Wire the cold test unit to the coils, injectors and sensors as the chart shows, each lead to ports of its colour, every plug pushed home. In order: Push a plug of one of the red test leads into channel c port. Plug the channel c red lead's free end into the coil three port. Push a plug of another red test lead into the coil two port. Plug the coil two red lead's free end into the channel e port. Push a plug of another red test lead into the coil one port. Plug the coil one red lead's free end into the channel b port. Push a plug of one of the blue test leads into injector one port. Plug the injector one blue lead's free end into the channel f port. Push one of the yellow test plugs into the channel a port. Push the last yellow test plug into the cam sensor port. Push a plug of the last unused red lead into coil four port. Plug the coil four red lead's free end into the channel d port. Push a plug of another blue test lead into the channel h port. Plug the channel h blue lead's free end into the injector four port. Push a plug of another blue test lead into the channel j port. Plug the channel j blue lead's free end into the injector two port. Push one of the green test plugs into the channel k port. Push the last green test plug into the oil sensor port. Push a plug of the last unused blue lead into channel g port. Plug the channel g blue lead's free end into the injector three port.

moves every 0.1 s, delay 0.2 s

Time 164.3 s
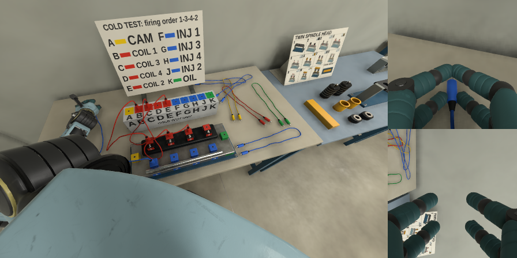C558 R611540311467521592485403517030t519477631i519523631m481523631r481477631e615546187 L358631375450538577584500554000t519505630i519494630m481488631r481512631e394594257 E525558

L504491495498500501500
L511482490495501501500
L521471483490501502500
L531466478485502503500
L541464474481503503500
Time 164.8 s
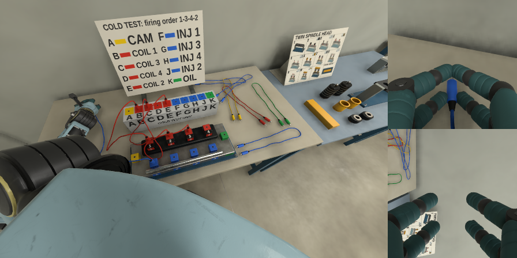C558 R611540311467521592485403517030t519477631i519523631m481523631r481477631e615546187 L361626372450541576584504554000t519505630i519494630m481488631r481512631e391590255 E525558

L548463474478505504500
L552464476476506503500
L554464480475506503500
L556464485475507502500
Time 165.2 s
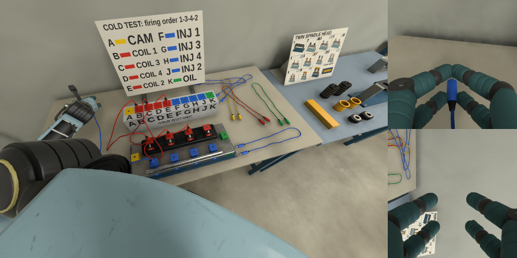C558 R611540311467521592485403517030t519477631i519523631m481523631r481477631e615546187 L374615364450554568585517549000t519505630i519494630m481488631r481512631e385578252 E525558

L557464490475507502500
L559465493476508501500
L561465495476508501500
L562467494477509500500e500476567
